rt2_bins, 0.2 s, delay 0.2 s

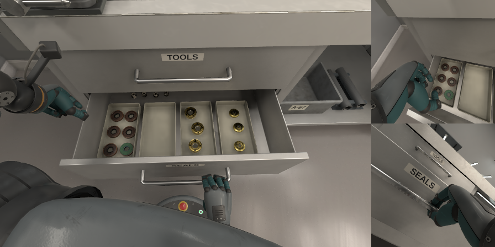R 239 -16 97, 72 26 -64, 60 23 77, 0, tips 16 41 123, 22 50 124, 7 47 123, -12 49 121, -28 57 109. L 286 356 275, 12 -38 -92, -50 -82 27, 14, tips 17 -26 106, 18 -65 107, 6 -44 74, -10 -40 66, -21 -39 60. Camera 113 19 685, 46 13 -88, 27 -96 0

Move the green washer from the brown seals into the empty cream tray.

0 128 128 128 128 128 128 255 128 128 128 129 128 128 128 128 128 128 128 128 128 128 128 130 121 106 137 142 129 228 128 136 132 126 117 133 128 129 130 128 128 131 128 128 130
